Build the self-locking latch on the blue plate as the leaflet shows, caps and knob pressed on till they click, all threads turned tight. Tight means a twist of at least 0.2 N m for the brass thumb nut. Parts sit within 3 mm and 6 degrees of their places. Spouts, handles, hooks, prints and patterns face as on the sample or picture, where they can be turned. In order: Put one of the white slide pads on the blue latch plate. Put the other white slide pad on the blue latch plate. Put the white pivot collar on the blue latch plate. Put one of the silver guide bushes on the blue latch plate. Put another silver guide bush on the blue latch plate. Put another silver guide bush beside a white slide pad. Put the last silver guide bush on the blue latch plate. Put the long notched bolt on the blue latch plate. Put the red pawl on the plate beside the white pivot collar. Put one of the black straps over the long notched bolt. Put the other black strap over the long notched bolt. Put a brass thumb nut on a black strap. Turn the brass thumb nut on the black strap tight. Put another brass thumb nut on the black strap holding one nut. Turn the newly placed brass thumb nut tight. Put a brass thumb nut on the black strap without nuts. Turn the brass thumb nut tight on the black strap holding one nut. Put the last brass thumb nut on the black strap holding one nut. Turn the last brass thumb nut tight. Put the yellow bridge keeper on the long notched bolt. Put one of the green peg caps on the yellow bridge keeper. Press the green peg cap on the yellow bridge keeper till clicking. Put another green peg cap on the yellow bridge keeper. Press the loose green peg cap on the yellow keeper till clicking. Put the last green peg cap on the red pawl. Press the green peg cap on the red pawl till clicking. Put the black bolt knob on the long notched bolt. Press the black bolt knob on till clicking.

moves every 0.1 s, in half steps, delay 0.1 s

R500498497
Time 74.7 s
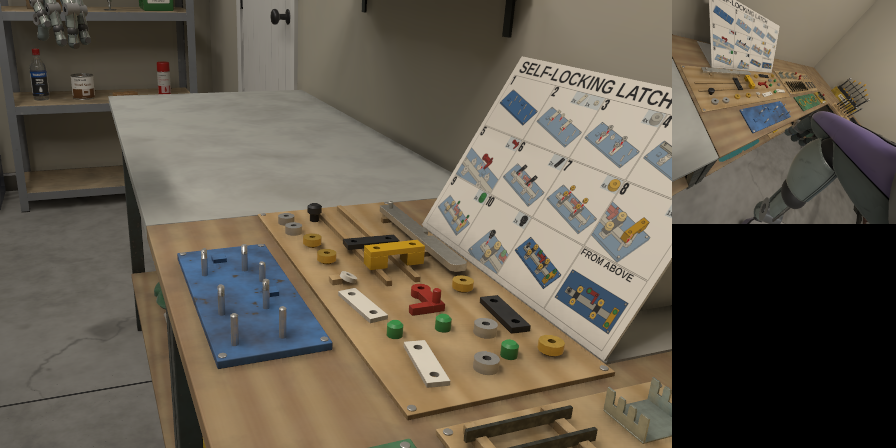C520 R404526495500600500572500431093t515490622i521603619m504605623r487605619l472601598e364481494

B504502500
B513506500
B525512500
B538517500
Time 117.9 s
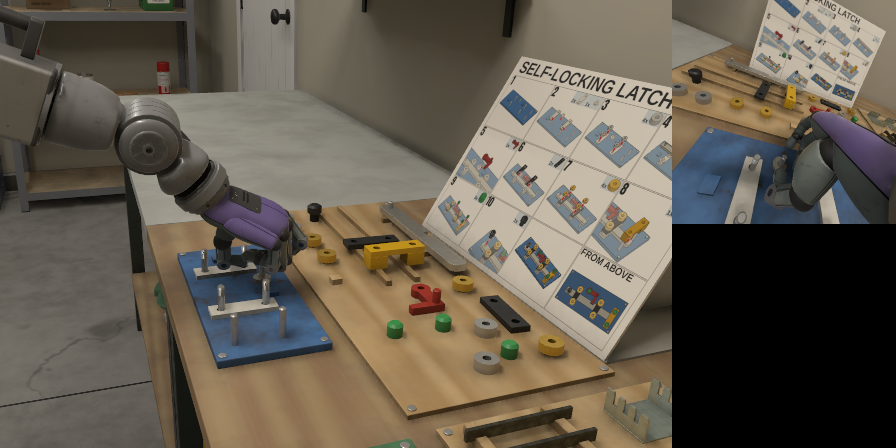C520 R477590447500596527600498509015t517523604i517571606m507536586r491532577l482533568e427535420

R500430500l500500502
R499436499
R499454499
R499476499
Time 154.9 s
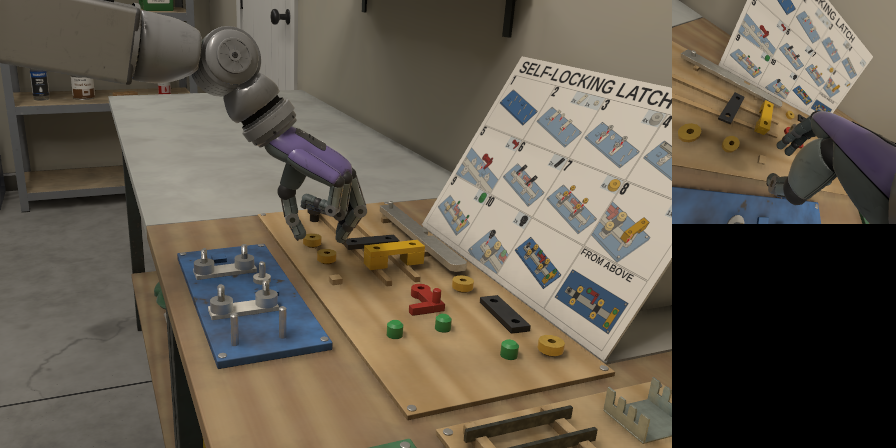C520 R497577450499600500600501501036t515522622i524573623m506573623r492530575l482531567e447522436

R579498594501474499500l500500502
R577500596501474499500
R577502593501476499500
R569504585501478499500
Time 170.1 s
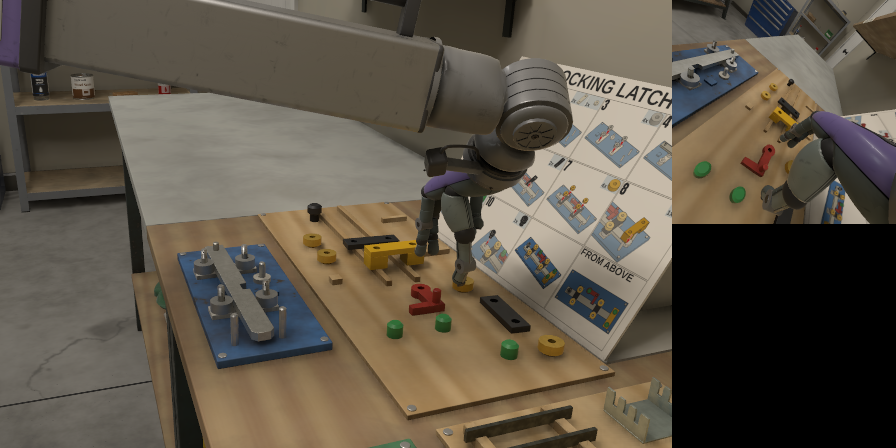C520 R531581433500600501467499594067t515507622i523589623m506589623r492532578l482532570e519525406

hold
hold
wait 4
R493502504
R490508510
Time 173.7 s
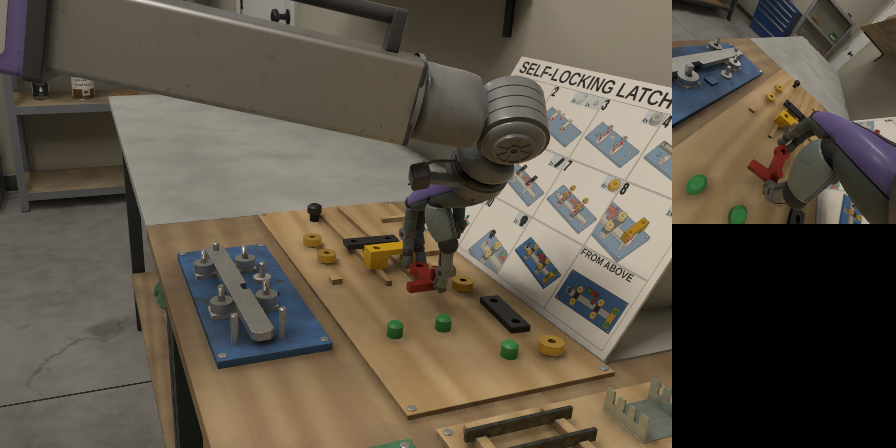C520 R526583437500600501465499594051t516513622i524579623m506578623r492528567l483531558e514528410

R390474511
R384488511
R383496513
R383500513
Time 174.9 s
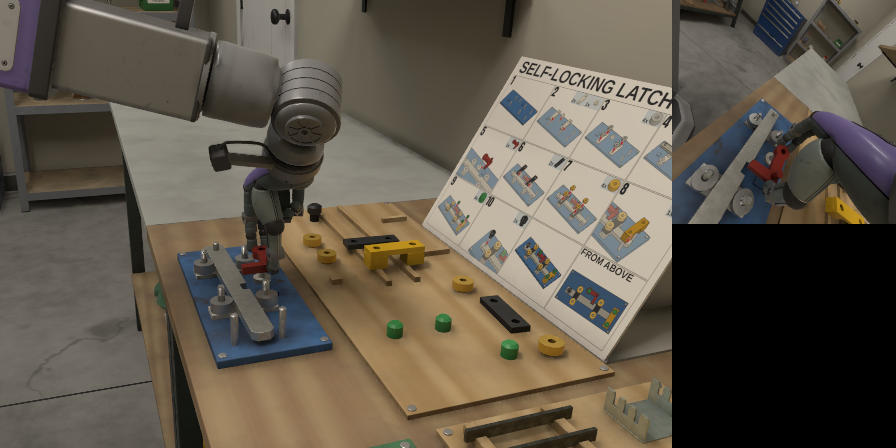C520 R479583443500600501465499594051t516513622i524579623m506578623r492529565l483531557e468527414

hold
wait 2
R499498501497498500500
R499500504
R499502504497498500500
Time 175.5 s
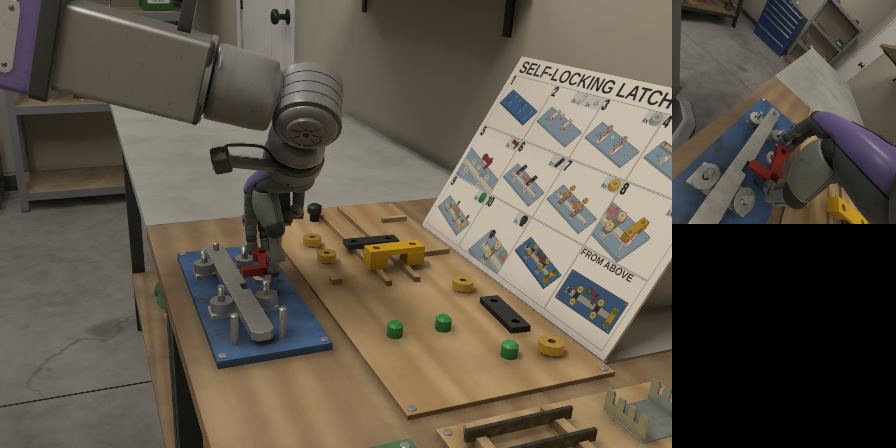C520 R479584443500600500464501593051t516513622i524579623m506578623r492529565l483531557e468527415

R497504500
R499508499
R499514499
R500522497
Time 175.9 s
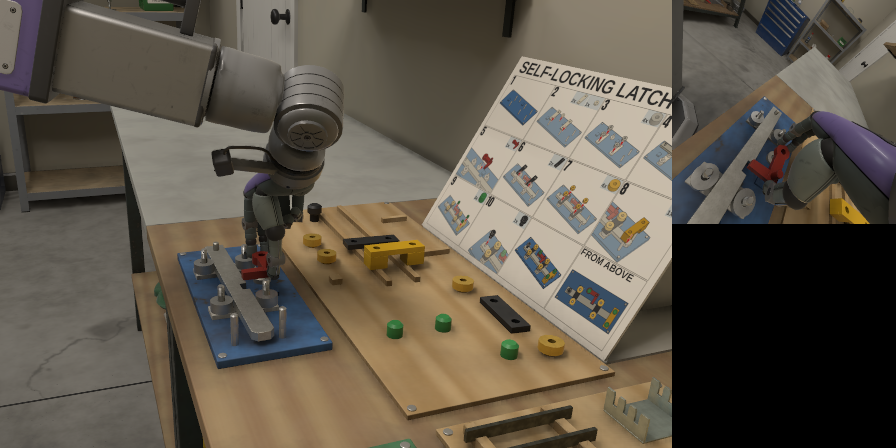C520 R479585443500600499463501593051t516512622i524579623m506578623r492529565l483531557e468528415

R499528499
R499518499t501512498i498492499r500500498l501500500
hold
R499498499
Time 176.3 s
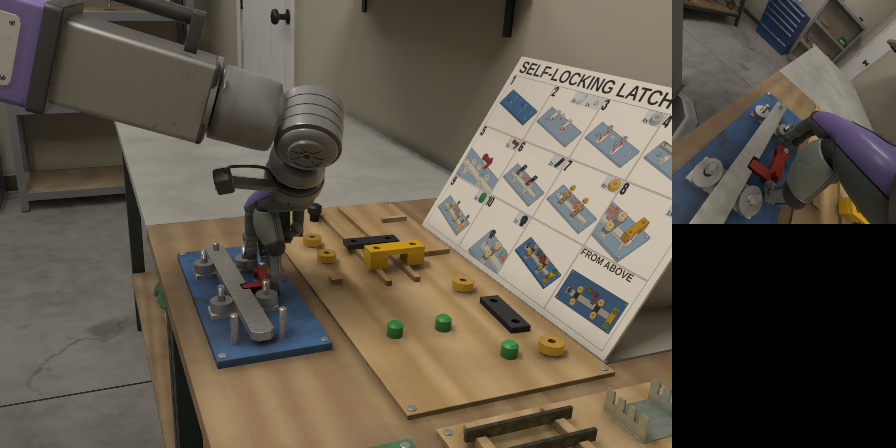C520 R479590443500600499464501593051t516512622i524579623m506578623r492529564l483531557e468532415

hold
hold
Rt500506499i499496500m500496499r500500499
R499496499t499500500i501500500m501500500r500500501
Rt500499500i500501500m500501500r499500500
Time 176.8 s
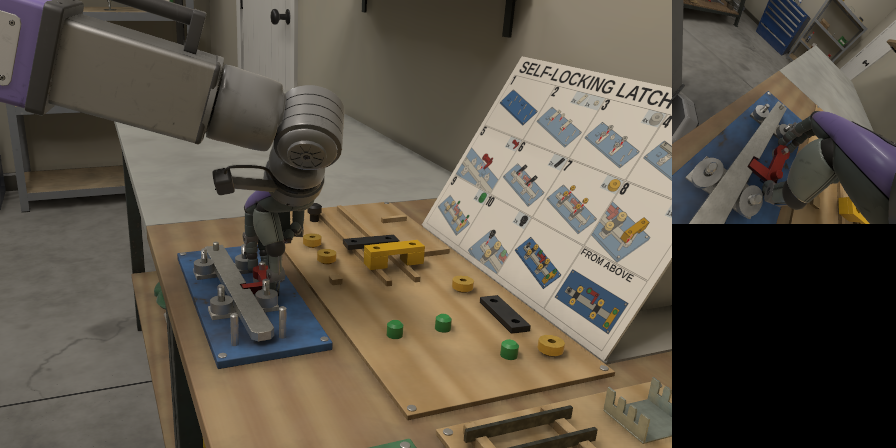C520 R479590443500600499464501593051t516512622i523579623m506579623r492528564l483531556e468532415

R499492499t500499500r500500499
R499486499t500499500i499501500m500501500r500500499
R499474499t500499500m500501500
R499458499t500495500i500505500m500505500r500500501l500500502
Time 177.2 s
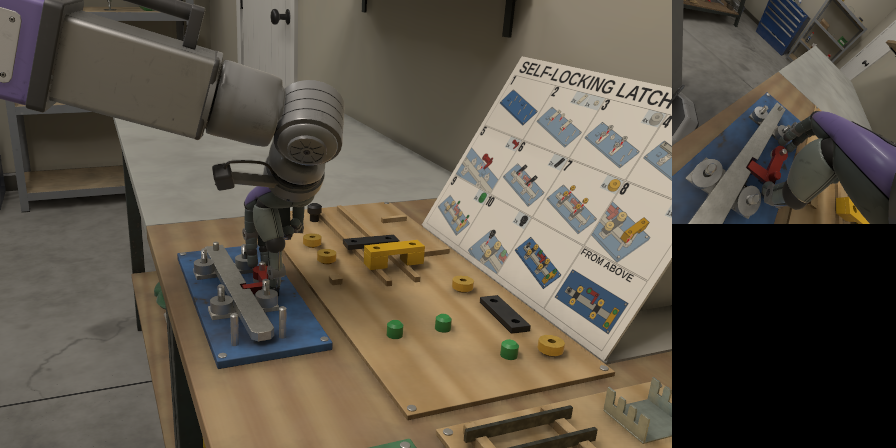C520 R479588443500600499464501593054t516511623i523580623m506580623r492528565l483531556e468531415

R500444500t500497500i500505500m500506500r500500503l499500506
R500448500t499499500r499502509l500499507
R497462500l499501507
R499480499t499501499r499501505l500500504
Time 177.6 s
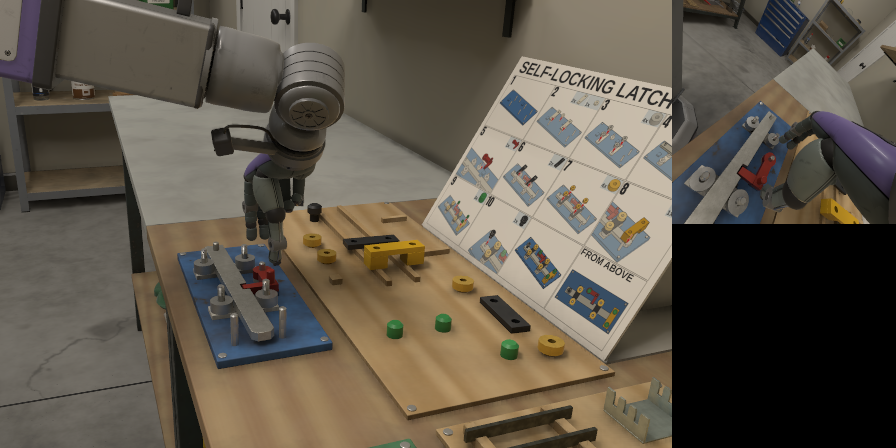C520 R479578443500600499464501593062t515508623i523585623m506586623r492530572l483531563e468522415

Rt500501499r500501503
Rr500501503l500501502
Rr500501503l500501502
Rr500501503l500501506
Ri500502500m500499499l500501505
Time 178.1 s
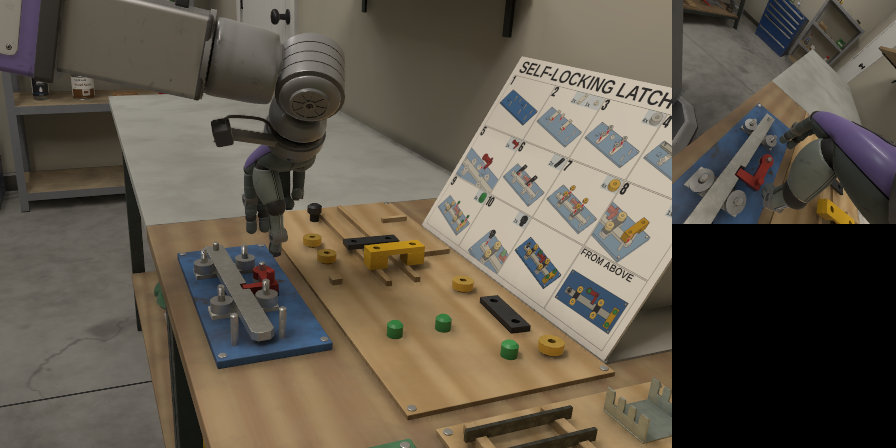C520 R479577443500600499464501593061t515509622i523585623m506586623r492531576l482532566e468521415

Rt500495501i499506499m499489497
Rt500489501i496512498m499469488
Rt500484500i494515496m499457474
Rt500485499i494512496m500465471
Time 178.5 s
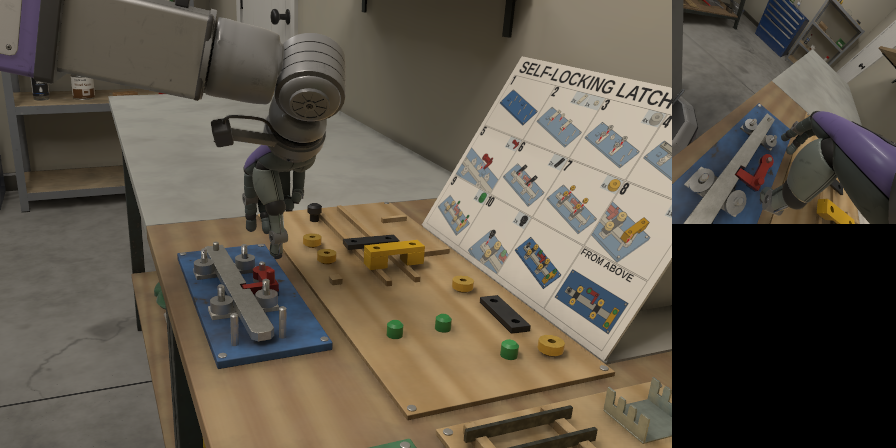C520 R479577443500600499464501593062t515500623i520596621m505558613r492532578l482532570e468522415

Rm501481480
Ri498503499m501492487
Rm501496492
hold
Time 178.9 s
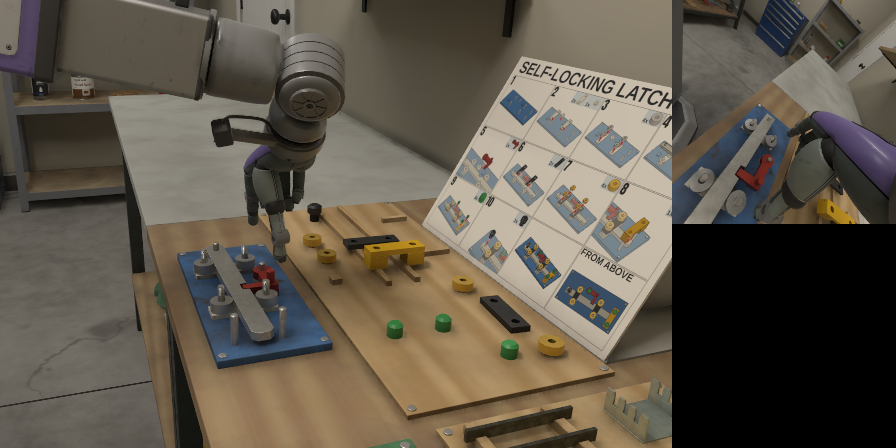C520 R479577443500600499464501593065t515490622i516603619m506538591r492532578l482532570e468522415

R501498501t500505500i499497501
R509498508t500509500i499494502
R522498518500502500500t500512500i499491502
R539498532499502501500t500510499i500490502
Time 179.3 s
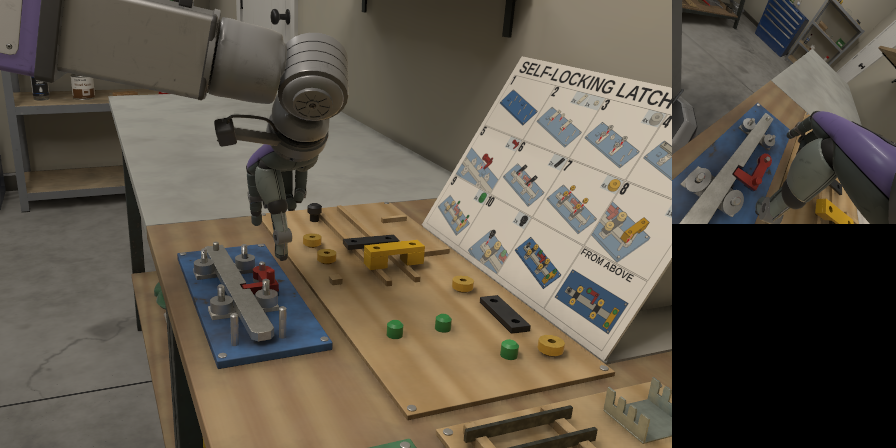C520 R481577445500600499464501593054t515498622i515598620m506537587r492532578l482532570e470522416

R556498545500504503500t500511493i500490498
R571498556500504503500t500511488i500491494
R581500563500506503500t500509487i500491488
R585500567499506504500t501509490i501491486
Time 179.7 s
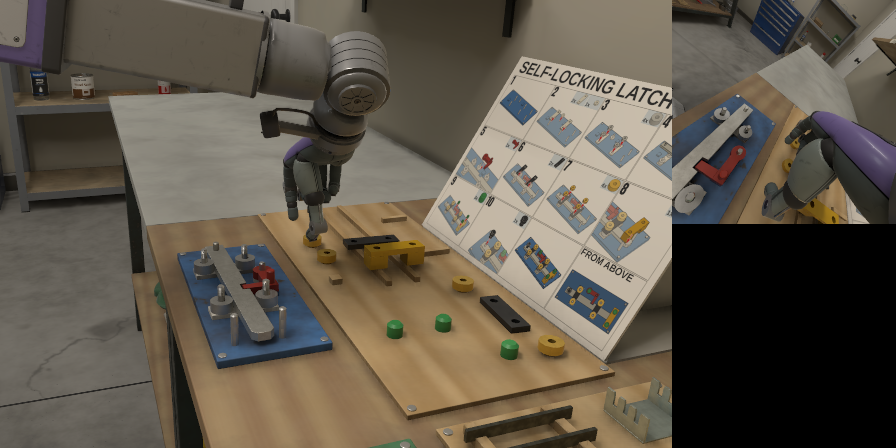C520 R494577455498600498466501594034t515512611i515585616m506537587r492532578l482532570e483522425

R585502570t501509494i501490490
R582504567500504503500t502510496i502490495
R574512559500504503500t500505498i501491498
R562522548501504501500t500504498i500497499
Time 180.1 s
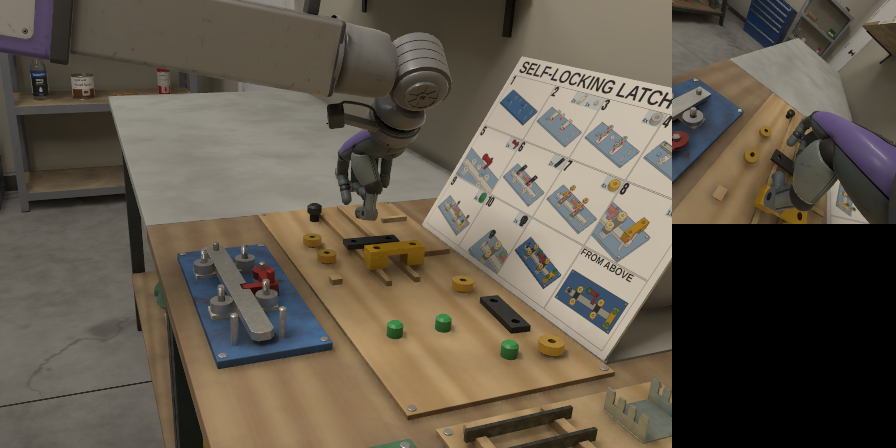C520 R510579468494600497469501595018t517522605i517573606m506537586r492532578l482532570e501524437

R540526533501504501500t500503499i500497500
R520524516t500502499i500497499r500500499
R506518506t501500500i500499500r499500500
Ri500499500
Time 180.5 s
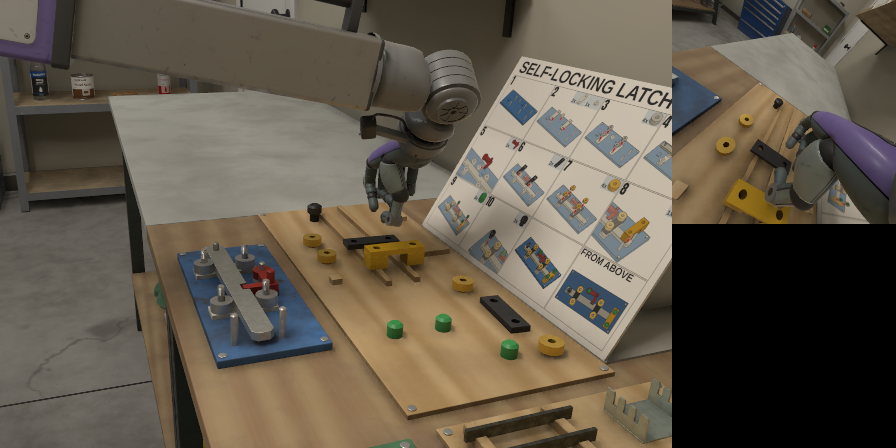C520 R516583473493600498471500596014t517525604i517571605m506536586r492532578l482532570e507528441

Rt500502499i500497499m500499499r500499498l501500499
Rt500501500i500499500m500500501r500500499l500500501
Rm500500501
Rl500500501
Ri500501500
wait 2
R496502504
R493510510
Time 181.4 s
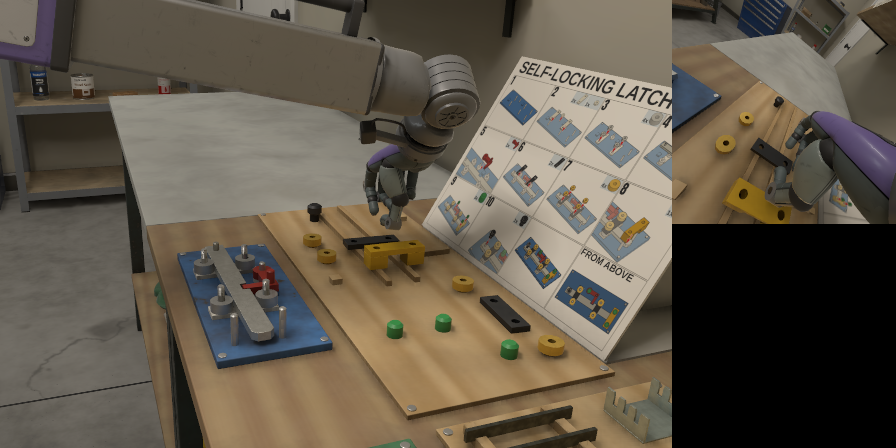C520 R516584473493600498471500596013t517525604i517570605m506536587r491532578l481532570e507529441

R486524517
R485536522
R486542517
R492542509
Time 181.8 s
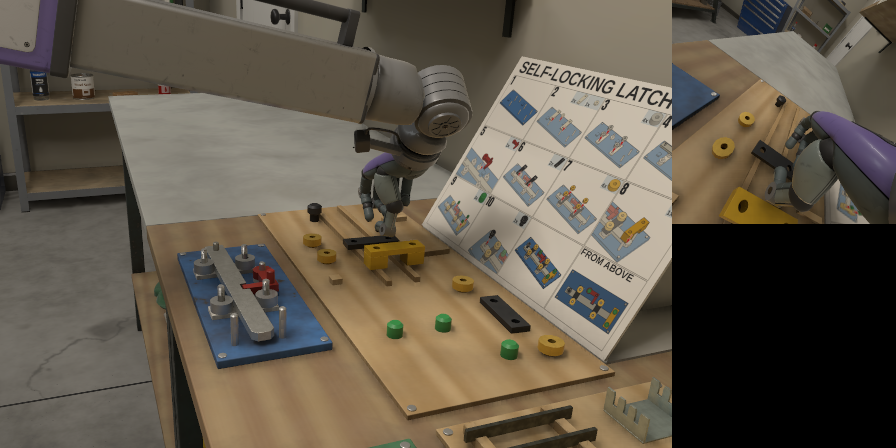C520 R514590476493600498471500596013t517525604i517570605m506536587r491532578l481532570e505535445

R496530502
R499516499
R499506499
Rt500502500i500499500
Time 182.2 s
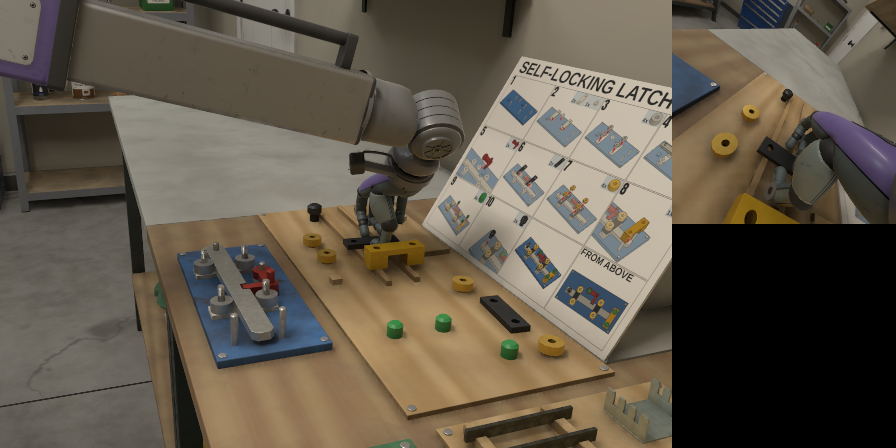C520 R513595477493600498471500596013t517525604i517570605m506536587r491532578l481532570e505539445

R500500500t500505500i500495500
Rt500509500i501492500
Ri501495500
Rt500501499i500499499m500500498r500499499l501500499
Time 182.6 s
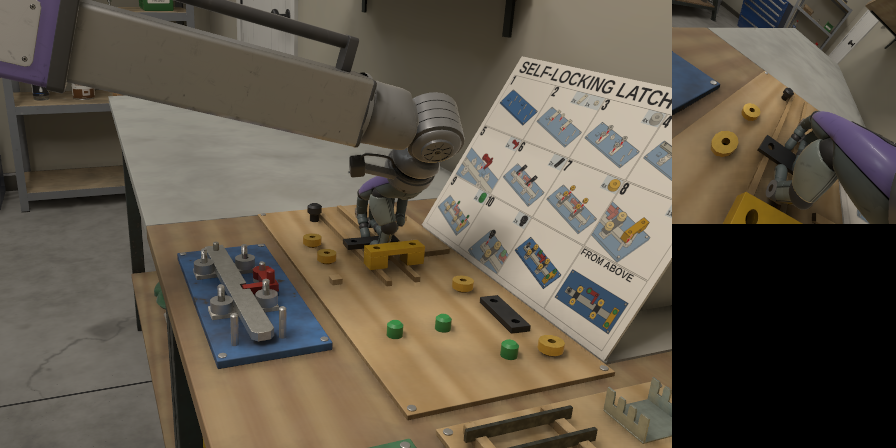C520 R513596477493600498471500596007t517529604i518566605m506536587r491532578l481532570e505539445

Rt501502497i501497497m500498496r500499496l502499497
Rt501503497i501494496m500498496l502499496
R499498499i501495497m500498496r500499496
Rt500506498i501494498m500498496r500499496l502500496
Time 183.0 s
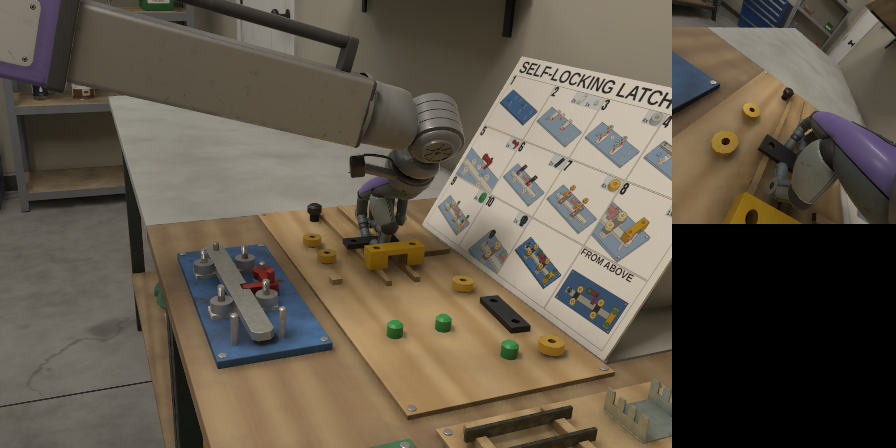C520 R513596477493600498471500596005t518530603i518565604m506535583r491531575l482531567e505539445

Rm500498496r500499496l502500496
Rm500499496r500499496
Ri501494498m500499496r500499496l501499496
Rt501506498m500499496r500499496l500499496
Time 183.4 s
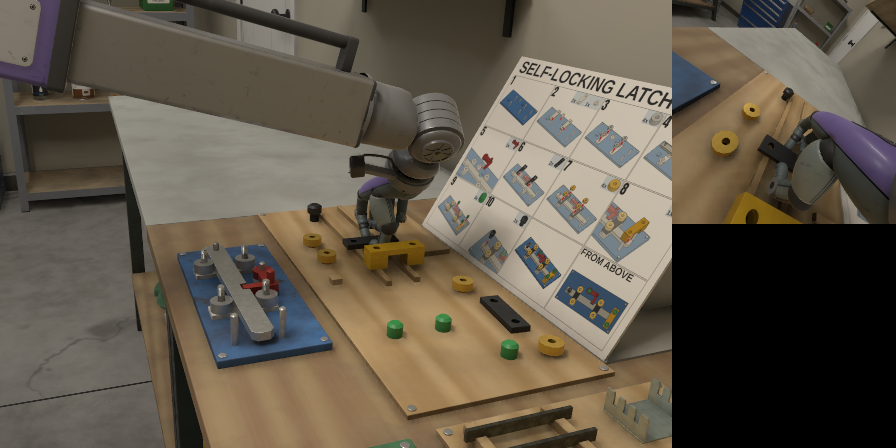C520 R513596477493600498471500596003t517530604i518565605m507533579r492530572l484531563e505539445

Rm500499496r500499496
Rm500499496r500499496l500500498
Rm500500496r500500496l501501498
hold
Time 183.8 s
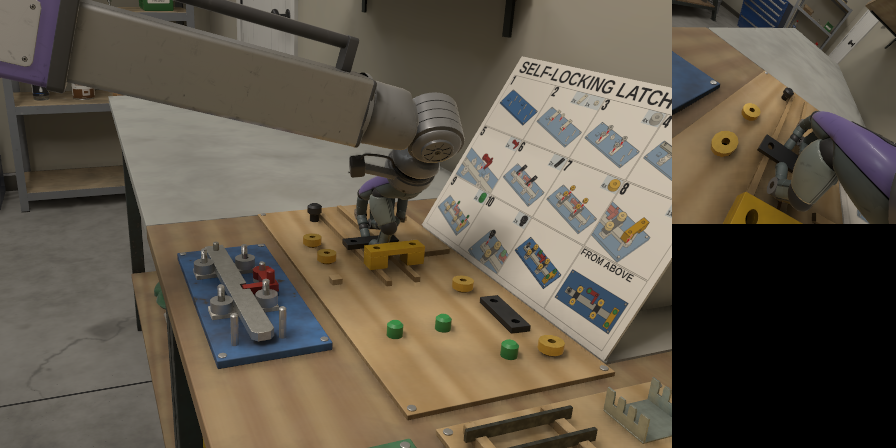C520 R513596477493600498471500596003t518530604i519565605m507532573r492528567l483530558e505539445

hold
R499494499m500501498r500500497
R499490499
R499482499
R499472499
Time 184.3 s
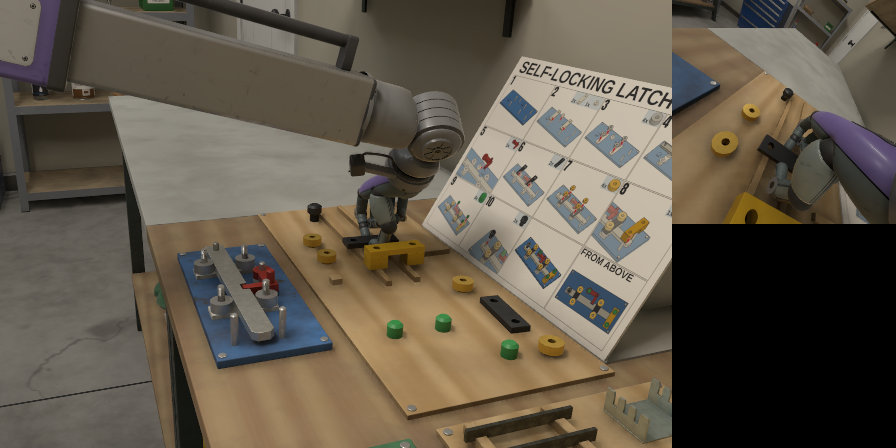C520 R513595477493600498471500596003t518530604i519565605m507533571r492529565l484531557e505538445

R493452496
R483436492
R457434478
R431450465500498500500
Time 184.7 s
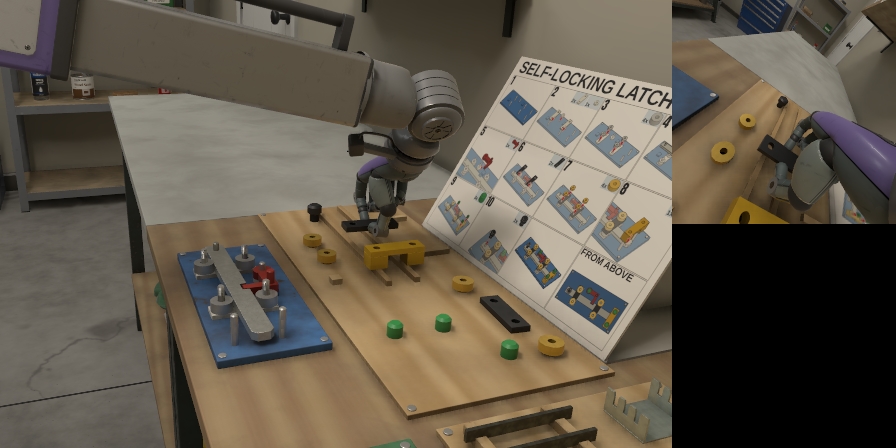C520 R511585476494600498471500596003t518530604i519565605m507533570r492529565l484531556e501529443

R408468454
R398484450500496500500
R394494446
R395498445499496501500
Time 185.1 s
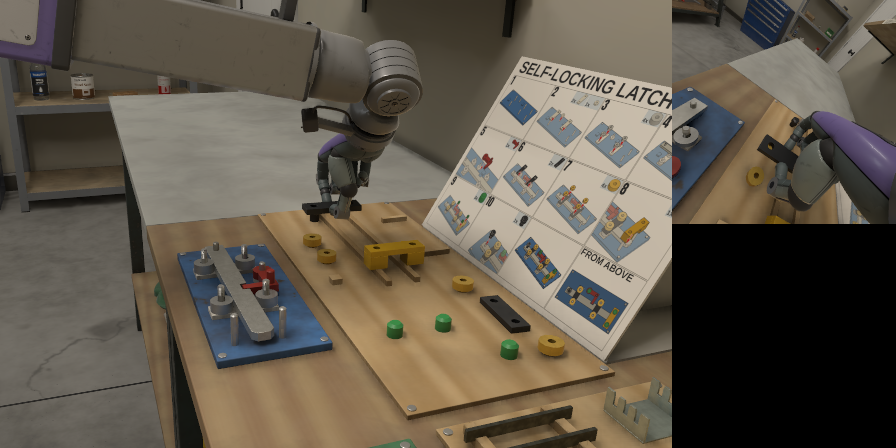C520 R496580469494600498470500595003t518530604i519565605m507533570r492529565l484531556e487525437

R395500445499496501500
R395502447499494501500
R407506453
R424510461
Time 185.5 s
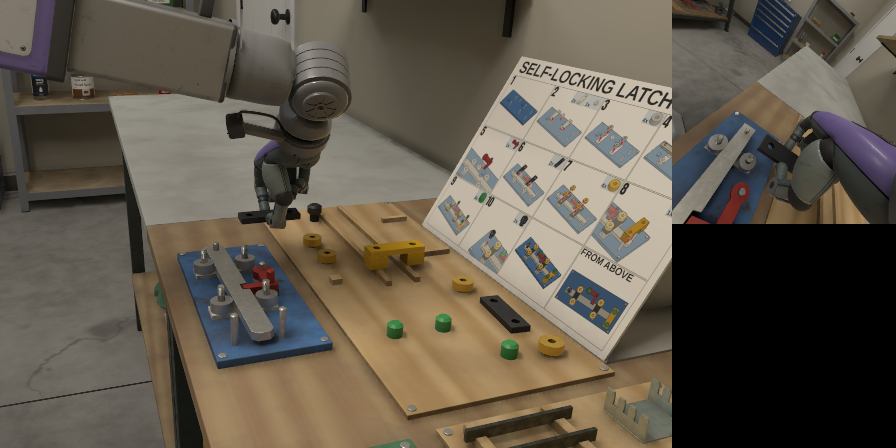C520 R474581457494600498467500594003t518530604i519565605m507533570r492529565l484531556e464525426

R450514474
R471516484501498501500
R487512493
hold
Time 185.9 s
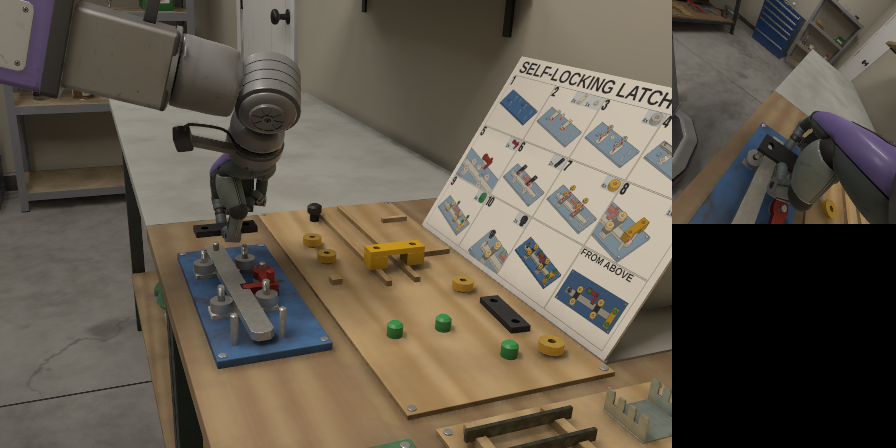C520 R465583453494600498466500594003t518530604i519565605m507533570r492529565l484531556e457526423

hold
hold
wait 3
R500502497497500500500
R500506497
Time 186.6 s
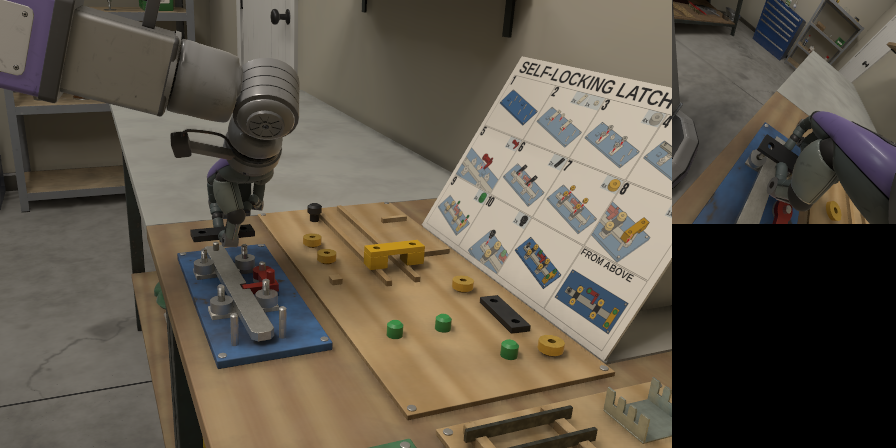C520 R464584453494600498465500594003t518530604i519565605m507533570r492529565l484531556e457527423

R501510499494498500500
R501510499
R500508497
R500506497
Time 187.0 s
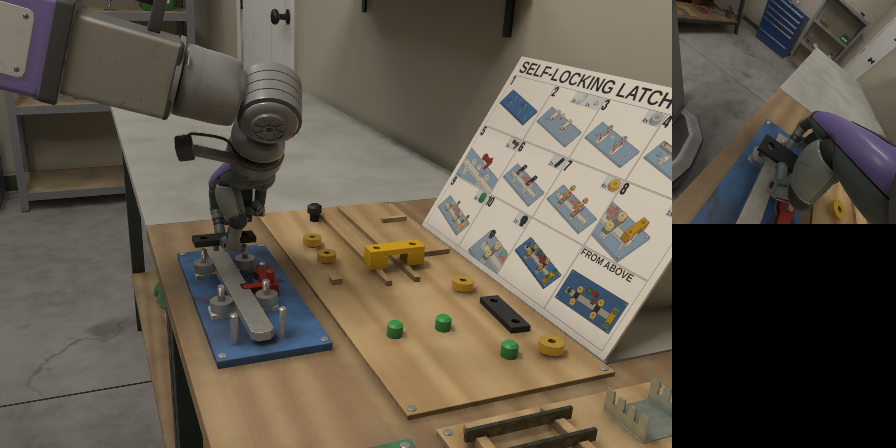C520 R465586453493600495465502593003t518530604i519565605m507533570r492529565l484531556e458529424

R499510499
R499514499
R499520499
R499522499
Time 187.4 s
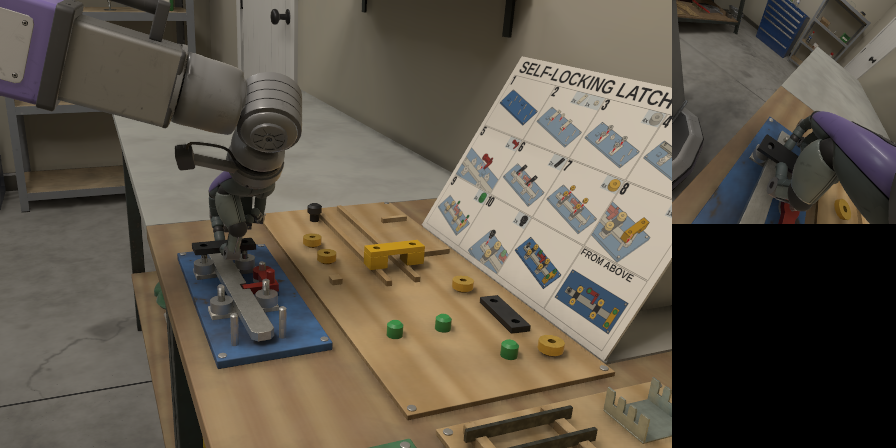C520 R465589452493600495465502594003t518530604i519565605m507533570r492529565l484531556e458530424

R499516499
R499506499
hold
hold
Rt500503499i500497499r500500499
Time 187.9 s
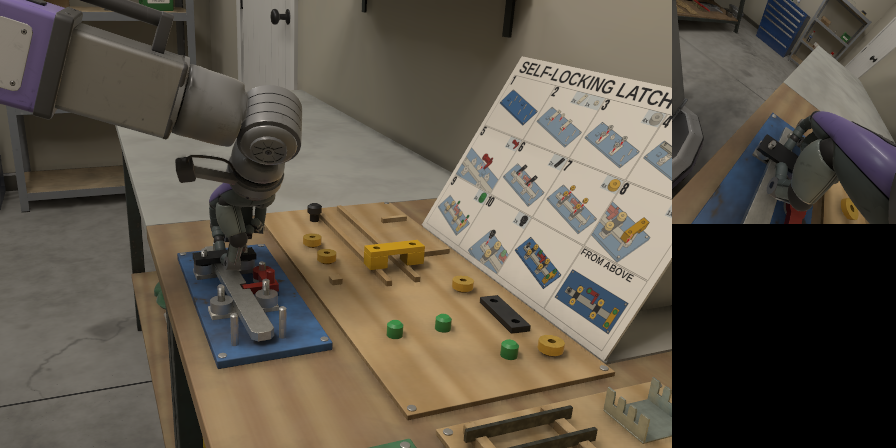C520 R465592452493600495465502594003t518530604i519565605m507533570r492529565l484531556e458533424

R499496499t499500500i500499500r500500499l499500500
R499494499t500499500i500501500r499500500l499500500
R499492499r499500500l501500500
R499486499t500499500i500501500r501500500l501500500
